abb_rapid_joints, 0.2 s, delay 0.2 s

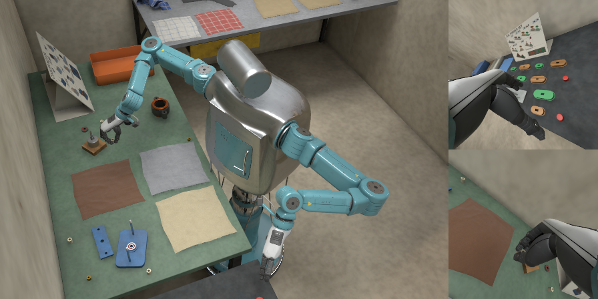R joints 92 91 -100 129 44 -69 81, 408 -436 165, 0 -1 -100, 86 -52 1, 5, tips 16 36 125, 21 54 125, 4 58 126. L joints 119 93 -101 131 64 -85 65, 400 430 282, 0 0 -100, -88 -47 0, 96, tips 15 12 123, 21 -106 124, 4 -106 125. Torso joints 344. Base. Camera 996 785 1512, -49 -47 -73, -72 70 3
T_ROB_R: MoveAbsJ [91.7,90.7,-100.1,128.7,43.6,-69.4,80.6], vmax, fine, tool0;
T_ROB_R: g_MoveTo 5.2;
T_ROB_R: Set_thumb [15.6,36.0,124.8];
T_ROB_R: Set_index [21.0,53.9,124.9];
T_ROB_R: Set_middle [3.7,58.4,126.0];
T_ROB_L: MoveAbsJ [119.1,92.8,-100.7,130.8,63.7,-84.7,65.2], vmax, fine, tool0;
T_ROB_L: g_MoveTo 96.0;
T_ROB_L: Set_thumb [15.2,12.0,123.1];
T_ROB_L: Set_index [21.2,-105.7,124.2];
T_ROB_L: Set_middle [4.1,-106.2,125.3];
Set_torso [344.0];
Set_base [0.0,0.0,0.0];

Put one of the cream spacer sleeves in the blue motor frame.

T_ROB_R: MoveAbsJ [94.5,73.8,-101.7,123.3,45.3,-69.3,80.2], vmax, fine, tool0;
T_ROB_R: g_MoveTo 0.0;
T_ROB_R: Set_thumb [13.8,43.8,122.4];
T_ROB_R: Set_index [20.8,51.9,124.1];
T_ROB_R: Set_middle [4.8,51.2,122.9];
T_ROB_L: MoveAbsJ [119.1,92.9,-100.7,130.8,63.7,-84.6,65.2], vmax, fine, tool0;
Set_base [0.0,-0.1,0.0];
